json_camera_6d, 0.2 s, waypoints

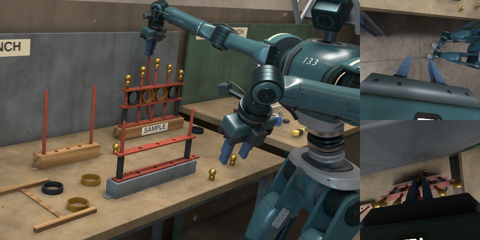R -133 -293 2139, -24 80 55, 69 -26 68, 11. L 120 78 1095, -23 70 67, 85 -19 49, 44. Base. Camera 700, 12 -95 -29
{"right": {"position": [-0.133, -0.293, 2.139], "rotation": [-0.688, -0.538, 0.487, 0.686, -0.264, 0.678], "gripper": 0.011}, "left": {"position": [0.120, 0.078, 1.095], "rotation": [-0.472, -0.685, 0.555, 0.852, -0.192, 0.487], "gripper": 0.044}, "base": [0.000, 0.000, 0.000]}

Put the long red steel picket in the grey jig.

{"right": {"position": [-0.133, -0.280, 2.144], "rotation": [-0.698, -0.526, 0.487, 0.679, -0.267, 0.684], "gripper": 0.000}, "left": {"position": [0.120, 0.079, 1.095], "rotation": [-0.472, -0.685, 0.555, 0.852, -0.192, 0.487], "gripper": 0.044}, "base": [0.000, 0.000, 0.000]}
